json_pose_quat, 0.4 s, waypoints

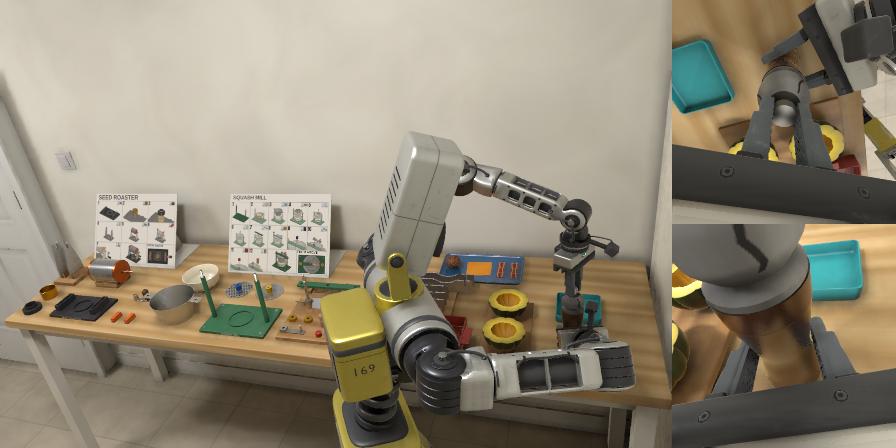R 512 136 70, 24 87 -42, 97 -26 0, 47. L 511 131 203, 0 0 -100, -87 -49 0, 20. Base. Camera -162 -960 1080, 9 89 -45, 97 -18 -16
{"right": {"position": [0.512, 0.136, 0.070], "rotation": [0.327, -0.671, -0.512, -0.425], "gripper": 0.047}, "left": {"position": [0.511, 0.131, 0.203], "rotation": [0.001, -0.864, 0.504, 0.000], "gripper": 0.020}, "base": [0.000, 0.000, 0.000]}

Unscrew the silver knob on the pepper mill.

{"right": {"rotation": [0.326, -0.671, -0.512, -0.425], "gripper": 0.037}, "left": {"rotation": [0.000, -0.864, 0.503, 0.000], "gripper": 0.034}}
